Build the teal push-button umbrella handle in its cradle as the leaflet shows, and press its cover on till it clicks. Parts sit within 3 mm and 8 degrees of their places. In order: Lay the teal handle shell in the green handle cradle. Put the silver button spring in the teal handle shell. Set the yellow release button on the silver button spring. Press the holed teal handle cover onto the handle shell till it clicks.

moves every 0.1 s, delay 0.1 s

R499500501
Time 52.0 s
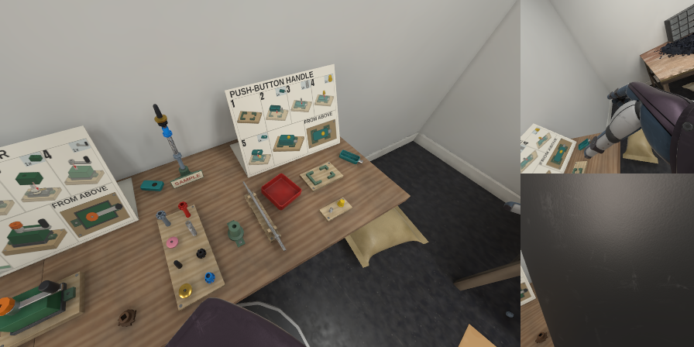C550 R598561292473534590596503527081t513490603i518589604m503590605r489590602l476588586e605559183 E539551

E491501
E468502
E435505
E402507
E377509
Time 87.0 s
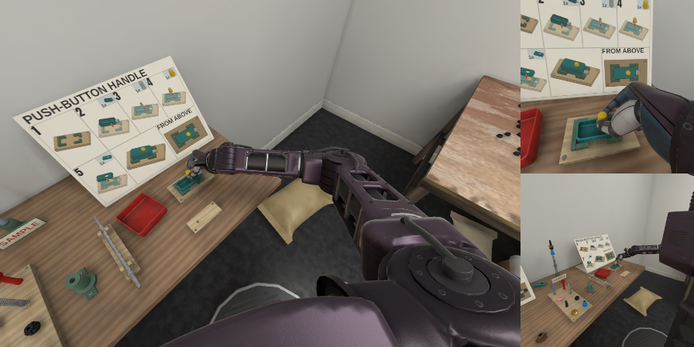C555 R444631346441578481469500595004t513528604i513551605m506538552r492535547l482535543e543591317 E482555

hold
R499500499
hold
R499502499499500500500
R499503499
R499504499
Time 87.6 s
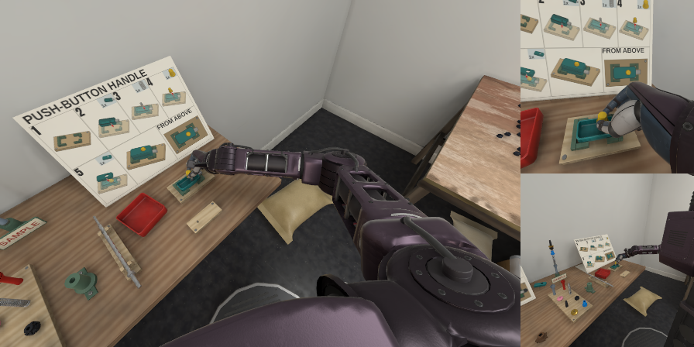C555 R444632346441578481469500595004t513528604i513551605m506538552r492535547l482535543e543591317 E482555

R500504499
R500505499
R500504499
R499503499
R499502499
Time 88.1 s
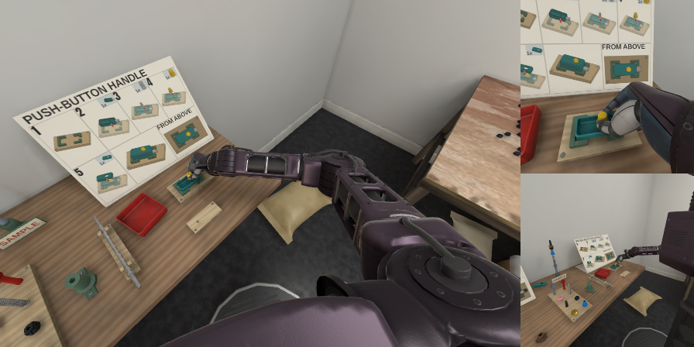C555 R444634346441578481469500595004t513528604i513551605m506538552r492535547l482535543e543592316 E482555

hold
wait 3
Rt500507498i501493498r500501499
Rt500502499i500498499r500501500
Rt500499500i500501500r500499500
Rt500497500i500503500r500499500
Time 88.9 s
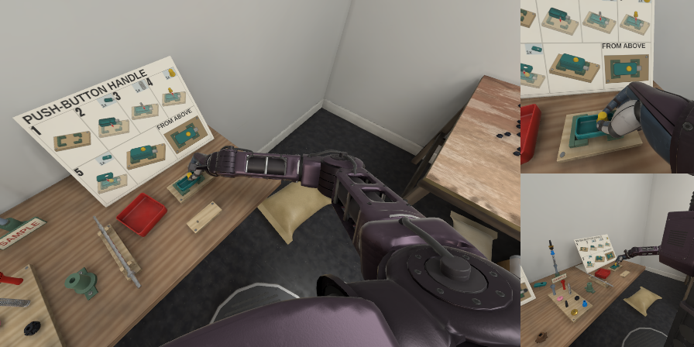C555 R444635346441578481469500595006t512527604i513552605m506538552r492536547l482535543e543593316 E482555

Rt500495500i500505500
Rt501494500i500506500m500499504r500499503l500498502
Rm500499505l500499502
Rt500497500m500500506r500499506l500498505
R499499499m500500505l500500503
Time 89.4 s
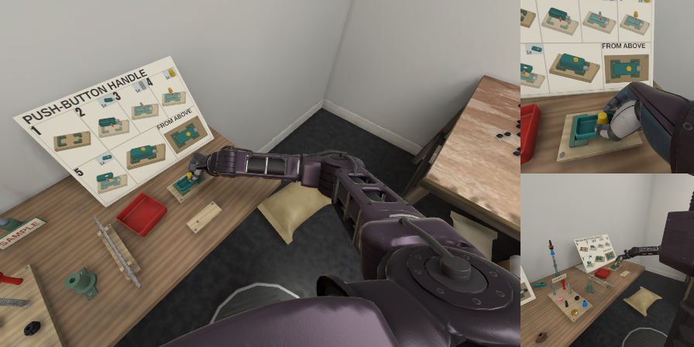C555 R444635346441578481469500595015t513520604i513559605m506537556r492534550l482534545e543593316 E482555

R500494499m499500505l500500502
R501488499r499500502l501500503
R507484501
R513483504
R518487505r500500501
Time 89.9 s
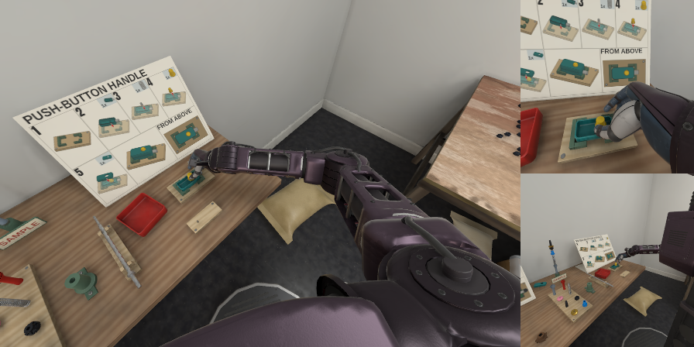C555 R446630346441578481469500595016t513519604i513560605m505537562r491533555l482533550e545591317 E482555

R518492505
R512496503
hold
hold
hold
Ri500501501m500500501
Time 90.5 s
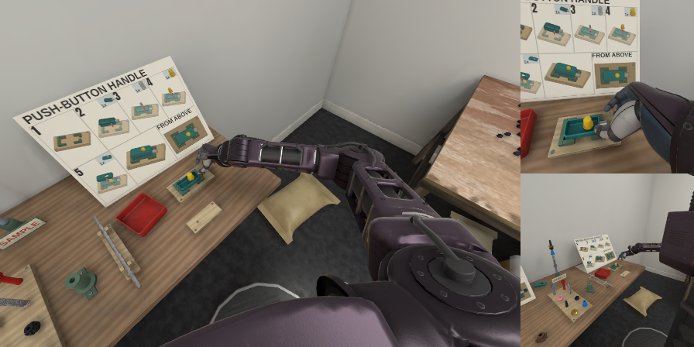C555 R452627348441578481469500595016t513519604i513560605m505537562r491533556l482533550e551588317 E482555

Rt500493502i501509502m500501510
Rt500482502i502517501m499508527
Rt500475500i504523499m499532539
Rt500478497i505520497m501551530
Ri505512497
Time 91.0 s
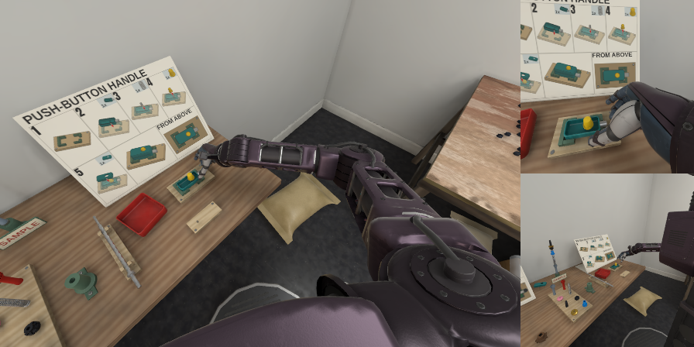C555 R452627348441578481469500595057t513499606i516582606m504555599r491533556l482533550e551588317 E482555

Rm501524502
hold
hold
hold
R509493503500503500500t500516501i500490500m500488499e508493502
R518487508500505499500
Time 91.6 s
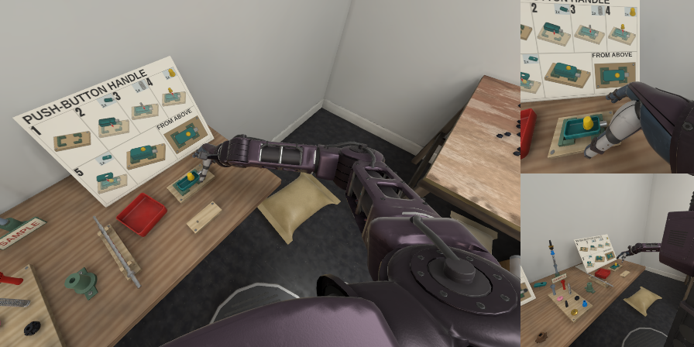C555 R452627348441578481469500595081t512490603i520586605m505590606r491533556l482533550e551588317 E482555

R527481512500508499500t500513500i500491499m500489499
R532478514500509499500t500504500m500495500
R534475515501510499500t500503500i500495500m500495500
R533476515501509498500m500495500
R530479514500508498500t500505500i500498500m500499500r500500499
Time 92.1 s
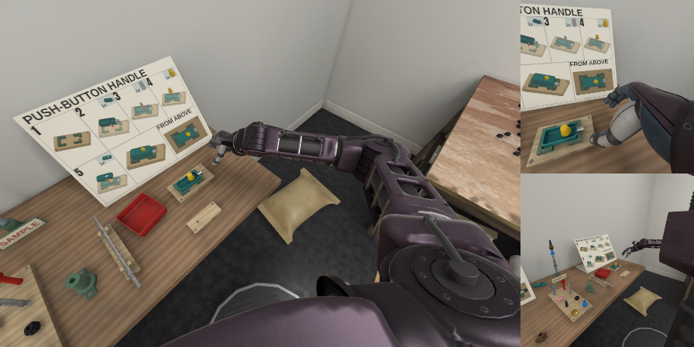C555 R466618355439579489483500598056t513506605i520574605m505575605r491533556l482533550e562582317 E482555

R526481512500508499500t500510500i500497500m500498500r500500498l500500498
R521484509500506499500t500502500i500498500r500501500l500499500
R517487507500505499500t500497500i500499500r500500501l500500501e512488499
R510493504i500501500r500500501l500500501
hold
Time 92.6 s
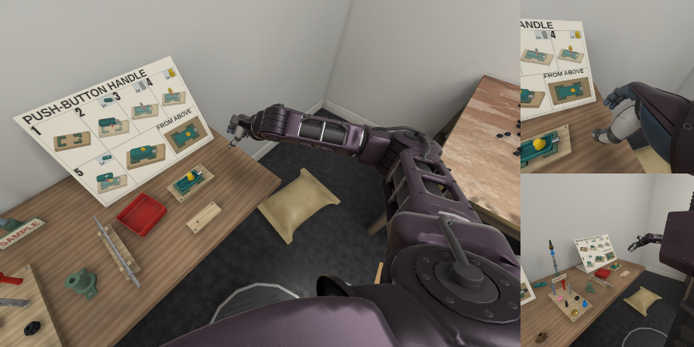C555 R479609361440580497495500600047t513511605i520570605m505571605r492534555l482533550e570576316 E482555

hold
hold
B500502503
B500507510
B501514521
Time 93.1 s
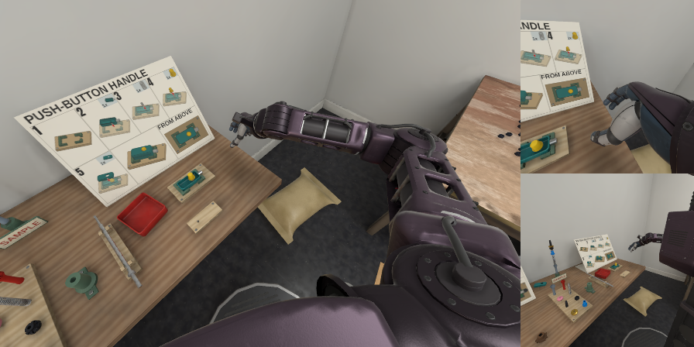C555 R479608362440580497496500600050t512509605i520571605m505571605r492534556l482533550e571575316 E482555

B501521533
B501528544
B501535553
B501541562
B500544568
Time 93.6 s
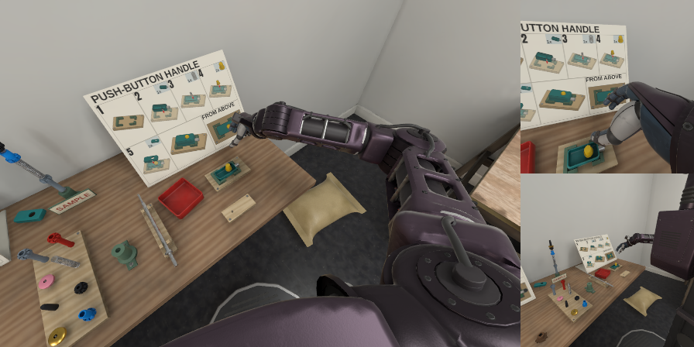C555 R479608362440580497496500600050t512509605i520571605m505571605r492534556l482533550e574575315 E482555

B500547573
B500549576
B500550577
B500551578
B500549575
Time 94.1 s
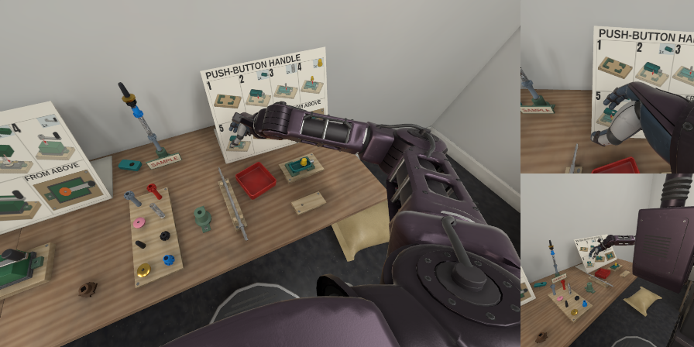C555 R480609362440580497496500600050t512509605i520571605m505571605r492534556l482533550e576575315 E482555

B500547573
B500543567
B500539560
B501533551
B501527542
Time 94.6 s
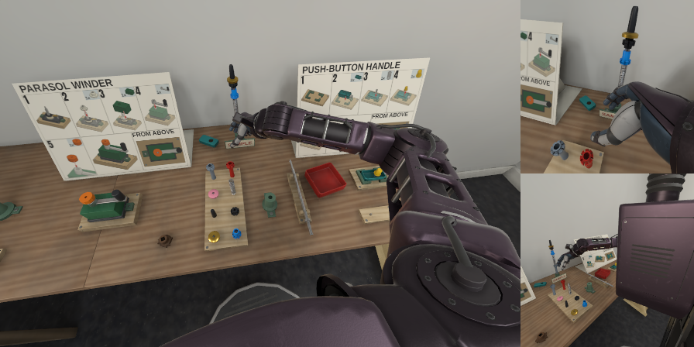C555 R480608362441580497496500600050t512509605i520571605m505571605r492534556l482533550e575575315 E482555

B501520531
B500513520
B500505509
hold
hold
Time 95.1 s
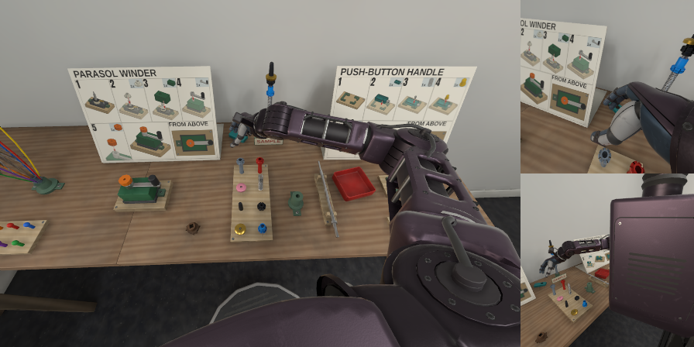C555 R480608362441580497496500600050t512509605i520571605m505571605r492534556l482533550e572575316 E482555

hold
hold
hold
hold
hold
R501508510500506499500
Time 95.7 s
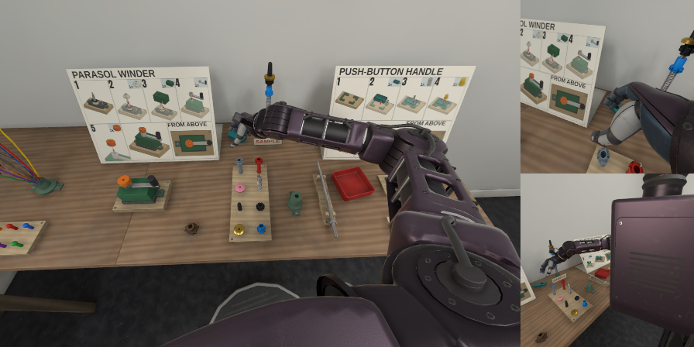C555 R480608362440580497496500600050t512509605i520571605m505571605r492534556l482533550e571575316 E482555

R503517522500512498500
R504523532500517498500
R504525536500519498500
R504527537500520497500
R505527536500521497500
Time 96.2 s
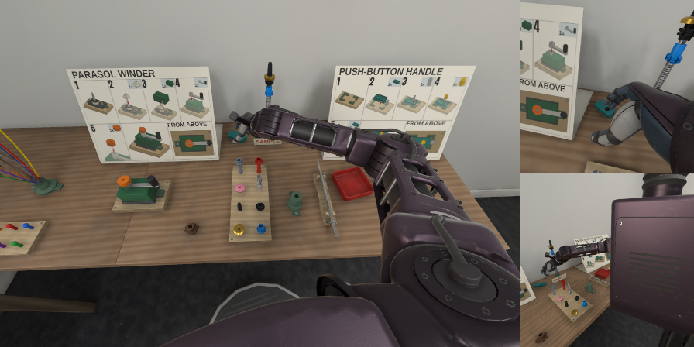C555 R481615372442581507513501599050t512508605i520571605m505571605r492534556l482533550e564580317 E482555

R505525533500519497500e470509505
R503522529500517498500
R502516524500513498500
R502512517500510498500
R501506509501506499500
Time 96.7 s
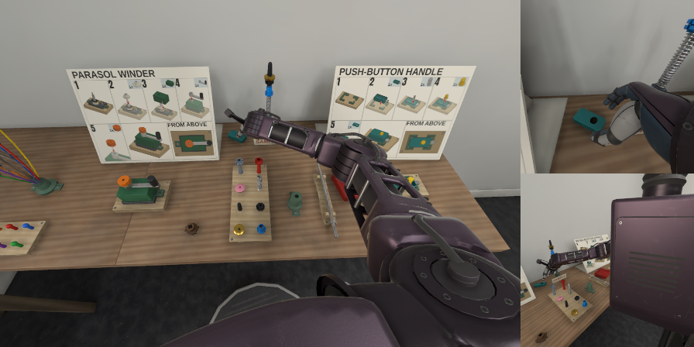C555 R484629391451584524545501589050t512508605i520571605m505571605r492534556l482533550e549585319 E482555

hold
R500500499
R500499499
hold
hold
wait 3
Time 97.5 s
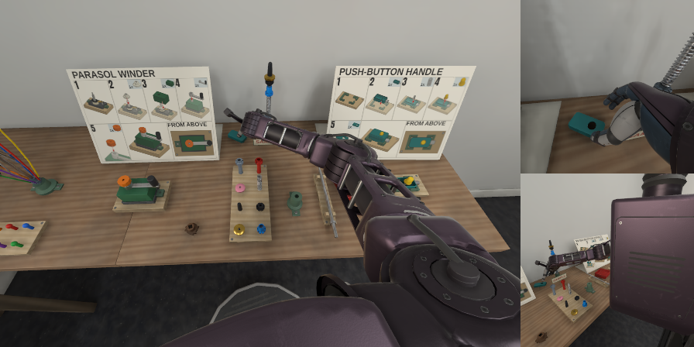C555 R484631394453584527550500587050t512508605i520571605m505571605r492534556l482533550e546586319 E482555

R491505504
R483513508
R479519510
R482520509
R488518505
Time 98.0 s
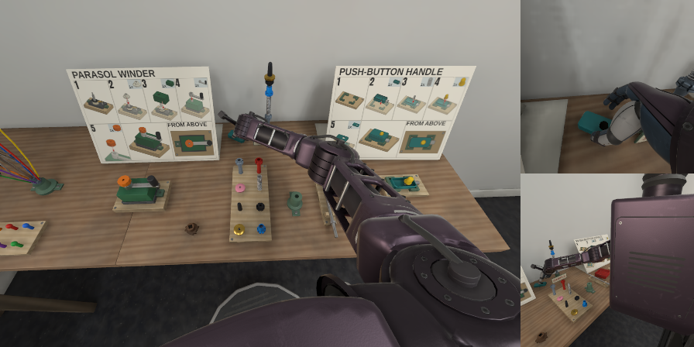C555 R478637397453584526549500587050t512508605i520571605m505571605r492534556l482533550e538587319 E482555

R494514501
R499508499
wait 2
R499499499
hold
Rt500505500i500495500m500495500
hold
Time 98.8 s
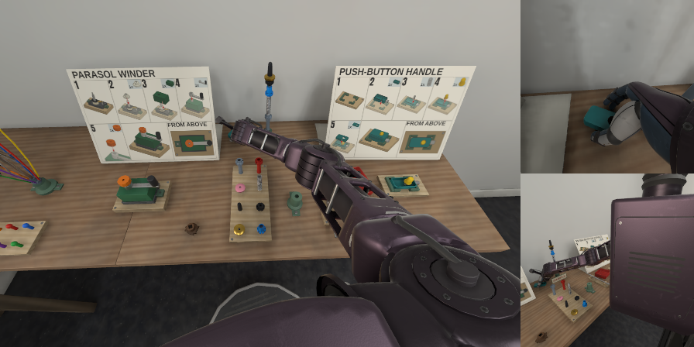C555 R476642398453584527550500587050t512508605i520571605m505571605r492534556l482533550e531589318 E482555

Rt500505500i500495500m501495500
Rt500504500i500495500m501495500
Rt500504500i500495500m500495500
Rt500504500i500495500m500496500
Rt500504500i500495500m500496500
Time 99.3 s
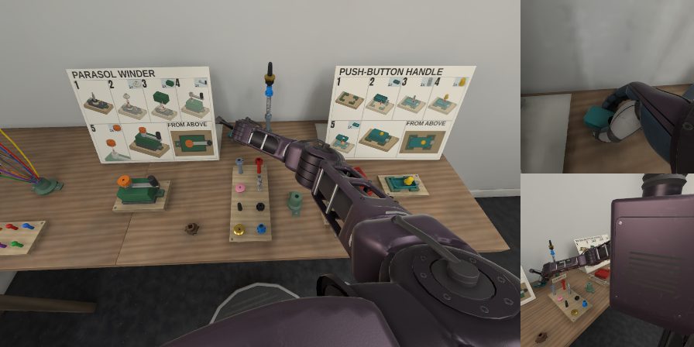C555 R476642398453584527550500587035t513515605i520563605m506563605r492534556l482533550e531589318 E482555

Rt500499500i500501500m500498500
Rt500507498i500497499m500498499r500500499
Rt501515497i499494499m500495499r500500497l500500498
Rt502520495i499491498m499493497l501500498
Rt502518496m499492498l501500498
Ri499489498m500491497r500500498l501501498
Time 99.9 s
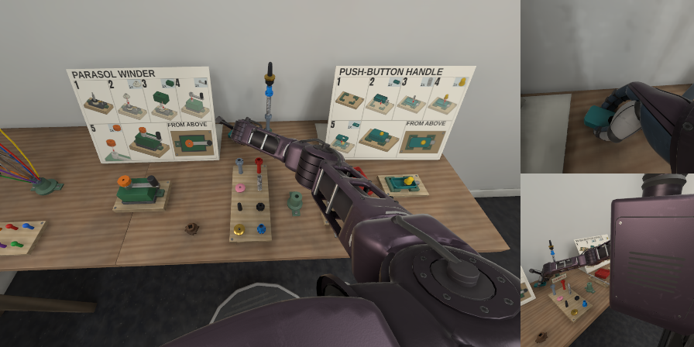C555 R476642398453584527550500587032t513517604i520561605m505561605r492534553l482533549e531589318 E482555

Rr500500498
Rt501518496r500500498l500500498
hold
Ri499490498r500500498l500500498
hold
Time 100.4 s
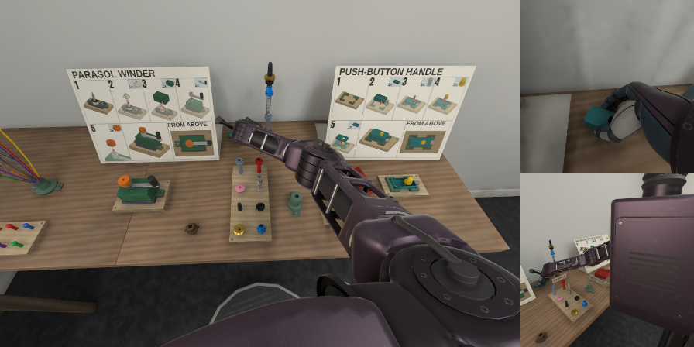C555 R476642398453584527550500587031t512517604i520561605m506561605r492534551l482533546e531589318 E482555

R499496499
R499492499t502518496r500501498l500501498
R500486499
R501483498500499500500
R502479490500494500500e523492505
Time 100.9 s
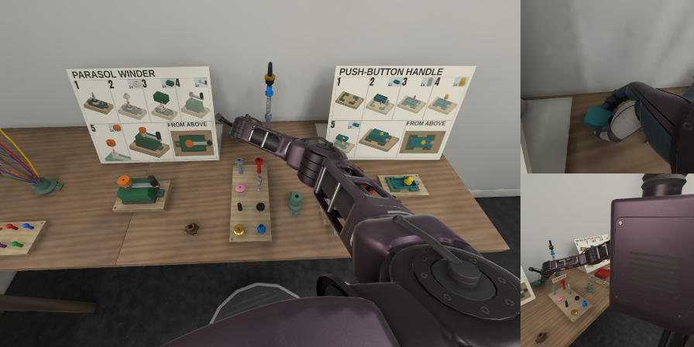C555 R476638398453584527550500587031t512517604i520561605m506561605r492534548l482535543e532588319 E482555

R504476481500489500500r500501499l500501500
R507471472500485500500
R508468466500482500500
R508465464500480500500
R507465464499480500500
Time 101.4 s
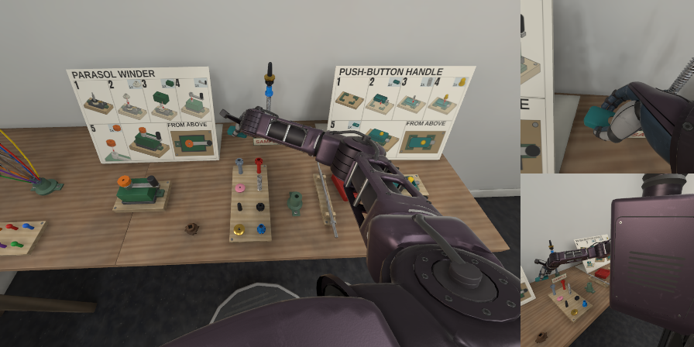C555 R479625386449584516529499596031t512517604i520560605m506561605r492535547l482535543e550584320 E482555

R507467467499481500500e537479497
R506470469500483500500e531479497
R505475474500486500500
R504481480499489500500
R502489488499493500500
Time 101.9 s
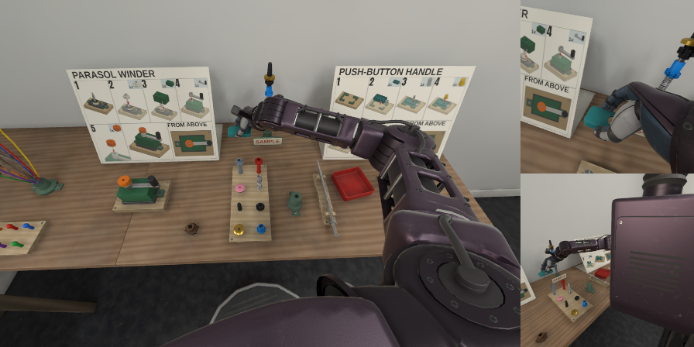C555 R482610371446584501501499600031t512517604i520560605m506561605r492535547l482535543e567575318 E482555

hold
hold
R499499499
hold
B499498499
B497492496
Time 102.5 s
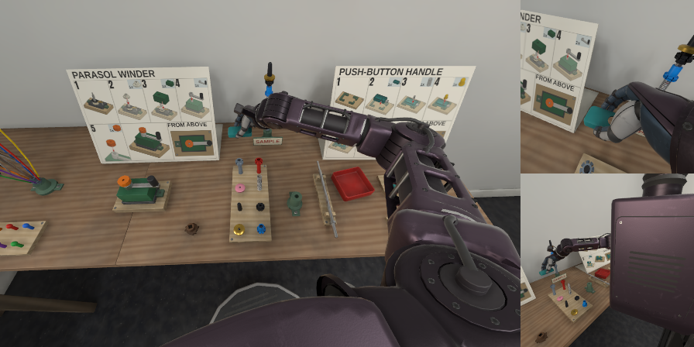C555 R483608369446584498497500600031t512517604i520560605m506561605r492535547l482535543e569573318 E482555

B495482492
B492473488
B488465484
B485457481
B483451478
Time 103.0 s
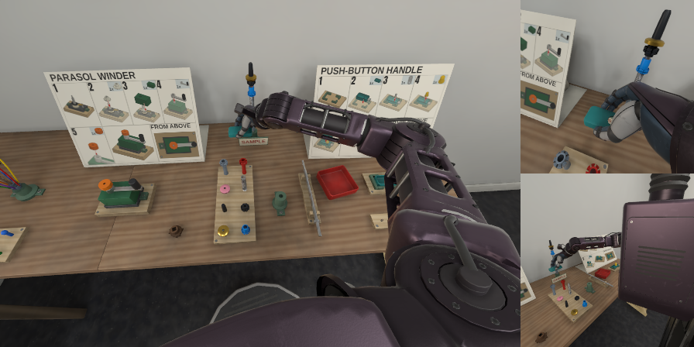C555 R483609369446584498497500600031t512517604i520560605m506561605r492535547l482535543e570573317 E482555

B482446476
B480442474
Rt503518496m499492498r499501500 B479440473
B478439472
B479439472
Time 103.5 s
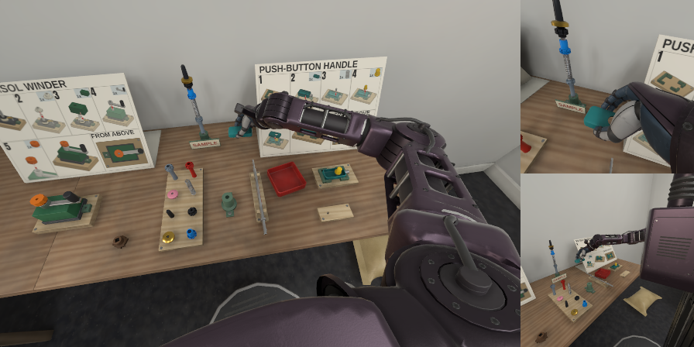C555 R483609369446584498497500600031t513517604i520560605m506561605r492536547l482535543e570573317 E482555

B480441473
B481444475
B483450477
B484455480
B487462483
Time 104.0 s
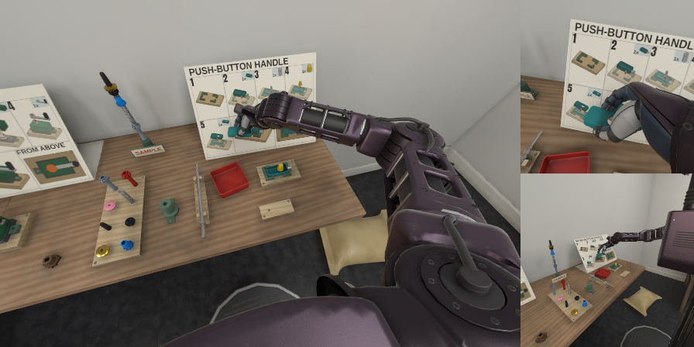C555 R483608369446584498497500600031t513517604i519561606m505561605r491536547l481536543e568573318 E482555

B490470486
B493478490
B496488495
hold
Rt501518496
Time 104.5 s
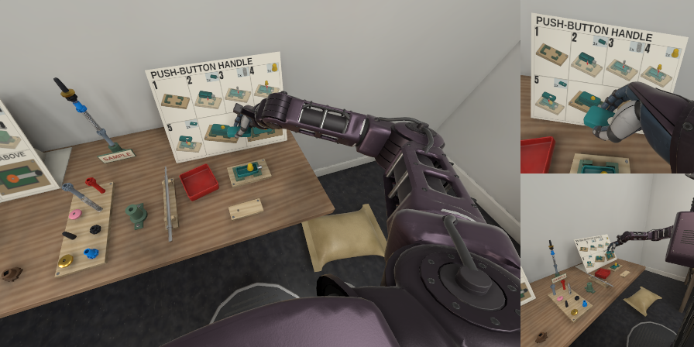C555 R482608369446584498497500600031t513517604i519561606m505561605r491536547l481536543e568573318 E482555

hold
hold
hold
hold
hold
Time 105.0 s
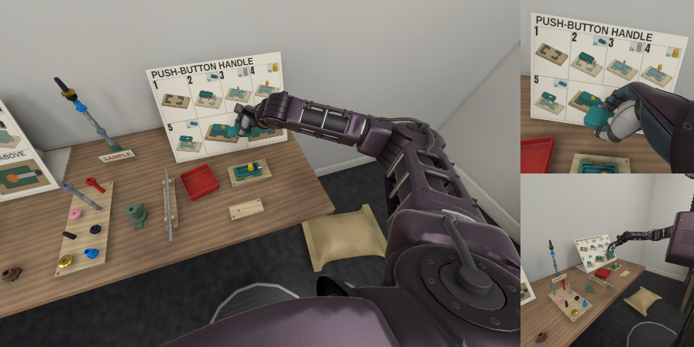C555 R483608369446584498497500600031t513517604i519561606m505561605r491536547l481536543e569573318 E482555

R501509492501496500500
R504519484501492500500
R507528478501489501500
R508530476501488501500t500518496i500490498
R507529477502489501500
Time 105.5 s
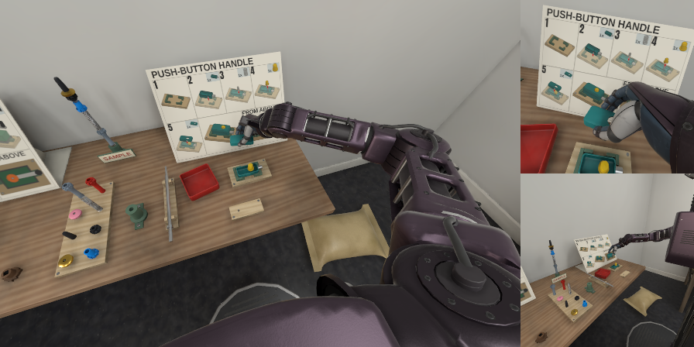C555 R484615364446584494488499599031t513517604i519561606m505561605r491536547l481536543e573576315 E482555

R505525480502490501500
R504520484501492500500
R503515488500494500500
R501508493
hold
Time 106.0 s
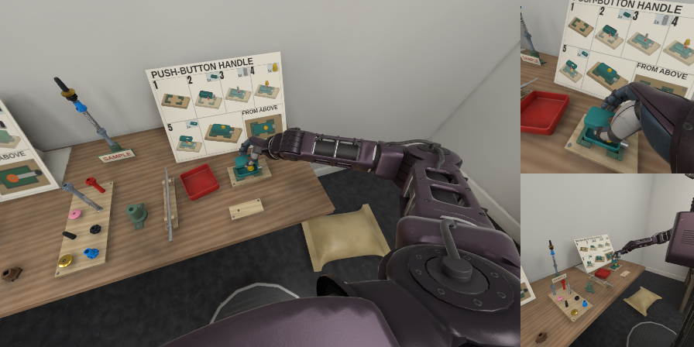C555 R487627355447584487472497596031t512517604i521560606m505561605r491536547l481536543e578579310 E482555

hold
hold
R500502500498500501500t503518496
R500505500496500503500
R500507500
R499507500
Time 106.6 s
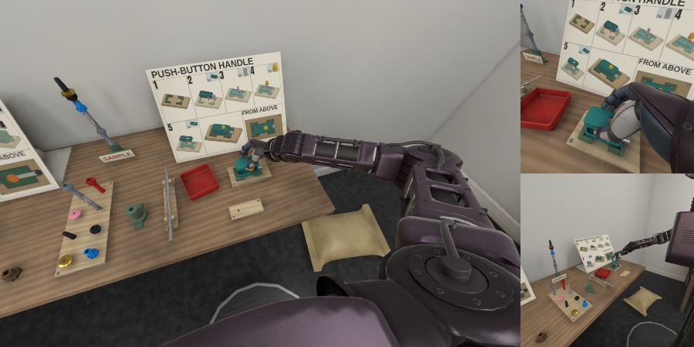C555 R488629354445582485472499596031t512517604i521560606m505561605r491536547l481536543e578580310 E482555

R499508500
R499509499
R499508499
R499507499
R500506499
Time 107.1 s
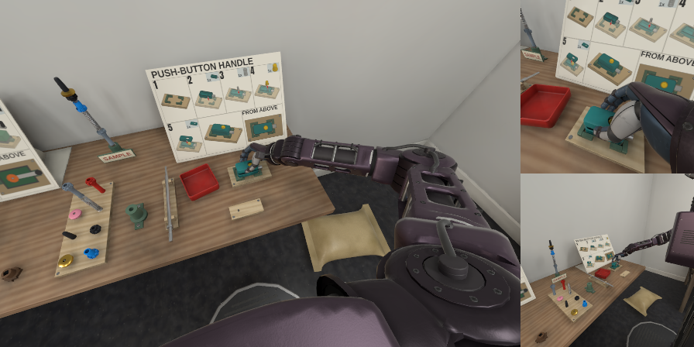C555 R487633354445582484472500596031t512517604i521560606m505561605r491536547l481536543e577582309 E482555

R500505499
hold
hold
hold
Rt504531489i498484495m499486495l501499500
R499501500t506545478i497476491m499478491r500500501
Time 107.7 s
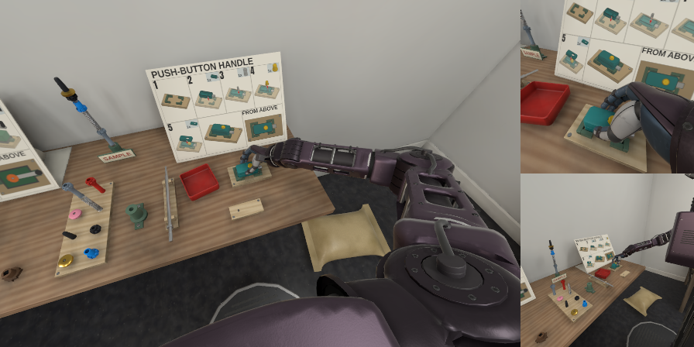C555 R488635354445582484472500596031t513517604i521560606m505561605r491536547l481536543e576583309 E482555

R499502500t507547474i496474490m499477489
R499503499t507548472i496473489m499476488r501500500
R500505499t507548473r500500499
R500506499
R500508499m498476489l500501500
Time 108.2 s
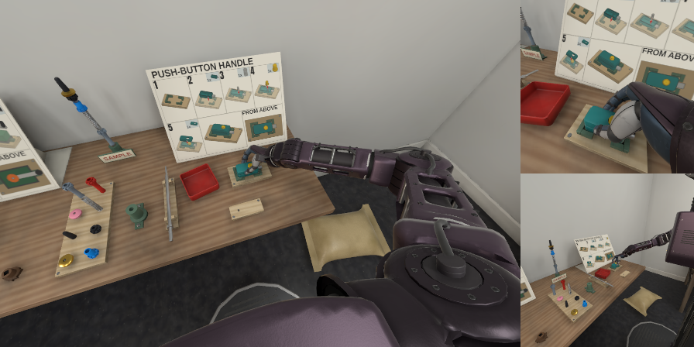C555 R487635355444582484471499596029t513518604i515560605m506560604r492536547l482535543e576583309 E482555

R500509499
R500510499e498501501
R501512499
R501514499
R501515499
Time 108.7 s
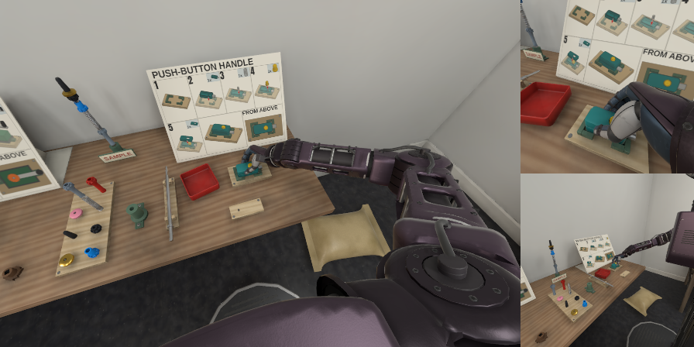C554 R487636355444581485470498595029t513518604i513560605m500559604r491536547l482535543e576583310 E482555

R501516499
R499501501500500500500
hold
hold
hold
